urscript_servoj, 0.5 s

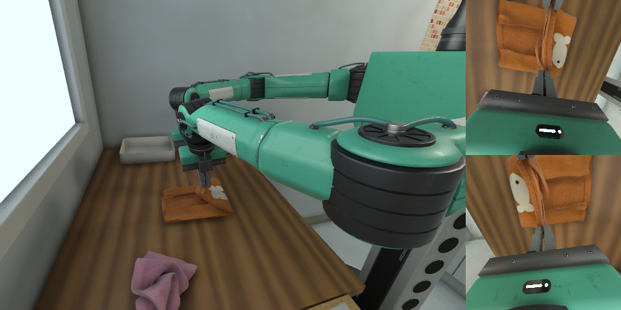R joints 80 30 -85 78 90 -93 -54, 655 -160 892, -16 5 -99, 96 22 -15, 6. L joints 84 15 -91 79 96 -77 -17, 625 -36 896, -10 -23 -97, -97 -18 14, 2. Torso joints 611. Base. Camera 643 503 1227, -15 -90 -41, -99 13 8
servoj([1.4042, 0.5208, -1.4837, 1.3680, 1.5776, -1.6148, -0.9423]) # right
rq_move(242) # right
servoj([1.4595, 0.2639, -1.5863, 1.3701, 1.6686, -1.3395, -0.2955]) # left
rq_move(249) # left
set_torso([0.611])
set_base([0.000, 0.000, 0.0000])

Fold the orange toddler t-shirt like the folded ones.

servoj([1.3806, 0.3801, -1.4974, 1.0817, 1.5656, -1.6149, -1.0883]) # right
rq_move(238) # right
servoj([1.4109, 0.1990, -1.5765, 1.1302, 1.7046, -1.3566, -0.4798]) # left
rq_move(253) # left
set_base([0.000, 0.000, 0.0003])
